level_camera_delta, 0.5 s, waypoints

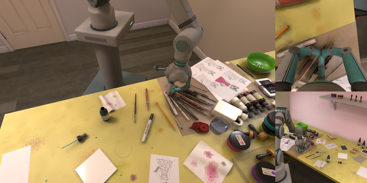R 168 612 510, -3 100 -4, 61 5 79, 3, tips 0 -12 161, 9 7 161, -9 6 161. Camera 612, -2 77 64, 100 3 0

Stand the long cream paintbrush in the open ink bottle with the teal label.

R456328480501475542497t500504497i496497496m504497496
